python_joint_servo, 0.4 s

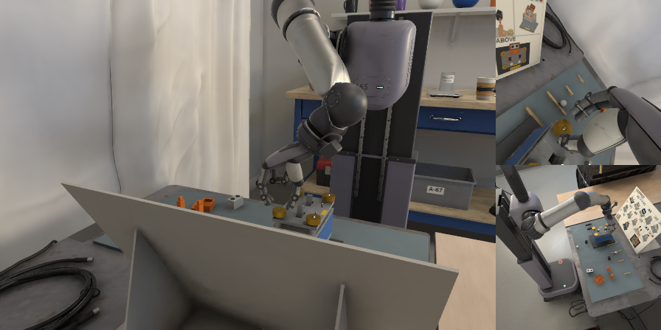R joints 112 -1 36 73 109 80 -37, 544 -76 888, 0 0 -100, 8 -100 0, 28, tips 13 19 104, 20 59 105, 5 60 106, -8 34 55. Torso joints 775. Base. Camera 1098 141 1146, -85 -43 -31, -45 89 0
arm.servo_j([1.948, -0.009, 0.625, 1.279, 1.896, 1.389, -0.646])
arm.gripper.move(0.028)
arm.move_thumb(0.013, 0.019, 0.104)
arm.move_index(0.020, 0.059, 0.105)
arm.move_middle(0.005, 0.060, 0.106)
arm.move_ring(-0.008, 0.034, 0.055)
torso.move(0.775)
base.move(0.000, 0.000, 0.000)

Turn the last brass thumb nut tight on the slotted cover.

arm.servo_j([2.147, 0.173, 0.541, 1.763, 1.337, 0.874, -1.013])
arm.move_thumb(0.014, 0.019, 0.105)
